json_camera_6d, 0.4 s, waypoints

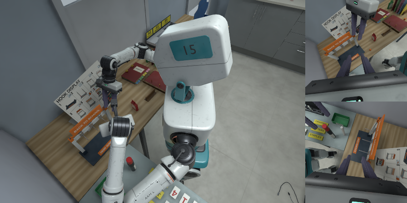R -238 31 916, -12 82 56, -88 -35 32, 44. L -182 105 775, -30 9 95, 90 -32 31, 38. Base. Camera 1012, -5 -61 -79
{"right": {"position": [-0.238, 0.031, 0.916], "rotation": [-0.456, 0.451, -0.767, -0.882, -0.346, 0.320], "gripper": 0.044}, "left": {"position": [-0.182, 0.105, 0.775], "rotation": [-0.330, -0.944, -0.017, 0.895, -0.318, 0.312], "gripper": 0.038}, "base": [0.000, 0.000, 0.000]}

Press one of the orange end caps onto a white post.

{"right": {"position": [-0.134, 0.060, 1.035], "rotation": [-0.312, 0.411, -0.857, -0.946, -0.219, 0.240], "gripper": 0.044}, "left": {"position": [-0.182, 0.105, 0.775], "rotation": [-0.330, -0.944, -0.016, 0.895, -0.318, 0.314], "gripper": 0.038}, "base": [0.000, 0.000, 0.000]}
